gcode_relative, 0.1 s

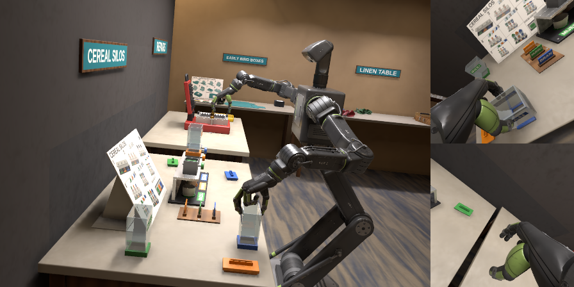R 470 -398 294, -1 -1 -100, 100 1 -1, 67, tips 15 5 124, 24 88 125, 6 88 125, -10 40 66, -21 39 59. L 312 648 123, 0 1 -100, -100 -4 0, 53, tips 15 -13 124, 23 -81 125, 6 -81 125, -10 -40 63, -21 -39 57. Base. Camera 410 1847 605, 3 -97 -22, -99 -6 10

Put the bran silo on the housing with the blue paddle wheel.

T1 G91 G1 X0.0 Y0.0 Z0.0 A0.0 B0.0 C0.0 S67.4
T2 G91 G1 X1.1 Y-0.8 Z5.9 A0.0 B0.0 C0.0 S38.1
T2 M100 (middle) 0.1 0.1 -1.0
T2 M100 (ring) 0.0 0.1 -1.0
